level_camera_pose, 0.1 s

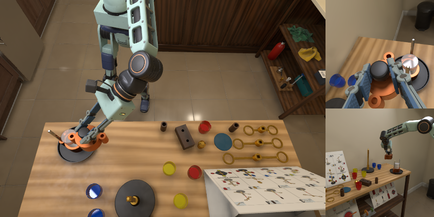R -202 527 195, -66 65 -39, -51 -1 86, 32. Camera 774, 6 88 48, 100 -7 0
R449632299434565461449499586032

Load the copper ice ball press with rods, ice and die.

R447632300434564461449500586000
